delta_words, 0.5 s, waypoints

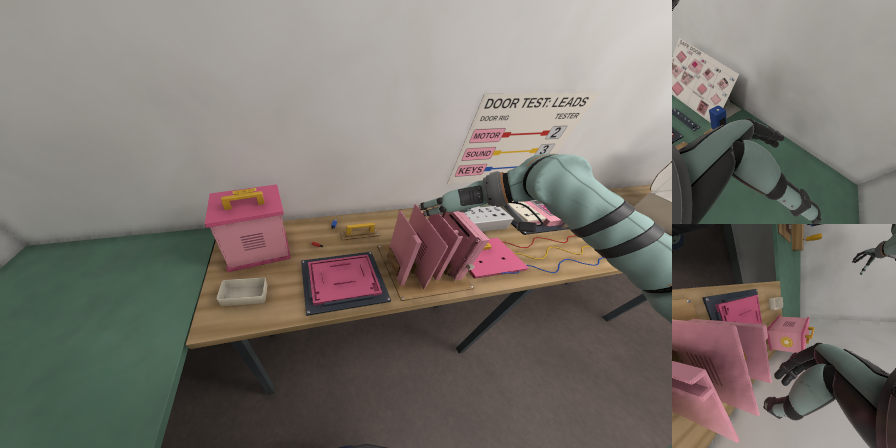R 240 316 414, -13 74 66, -98 -2 -18, 25, tips 13 21 105, 20 58 106, 5 59 105. L -482 119 112, -59 50 64, 55 -33 77, 81, tips 13 10 103, 18 -89 104, 3 -89 105. Base. Head -10 32. Camera 529, 2 66 75, 100 -3 0

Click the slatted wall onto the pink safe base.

R down 25 tipaway 0 close 8t500502500i500499500m500498500 L up 1 tipaway 0 B500499500 E503502
